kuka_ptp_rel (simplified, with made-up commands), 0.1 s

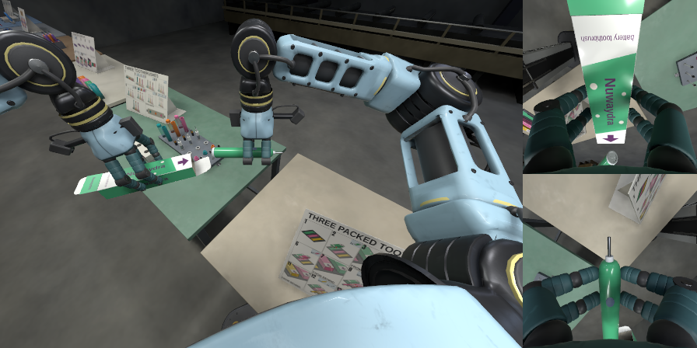R joints 103 40 -82 108 -72 103 92, 410 -123 1262, -6 0 -100, -93 37 5, 20, tips 19 -18 109, 19 18 109, -19 18 109, -19 -18 109. L joints 109 43 -92 100 -66 92 58, 449 121 1267, -6 -17 -98, 100 -4 -5, 46, tips 19 30 130, 19 -32 131, -19 -31 131, -19 31 131. Torso joints 870. Base. Head -20 50. Camera 127 -26 1565, 60 -22 -77, -34 -94 0

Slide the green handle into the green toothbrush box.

R: PTP_REL {A1 -0.08, A2 -1.76, A3 -0.26, A4 -1.01, A5 -0.70, A6 -0.32, A7 -0.44}
R: GRIP(5.0)
L: GRIP(31.3)
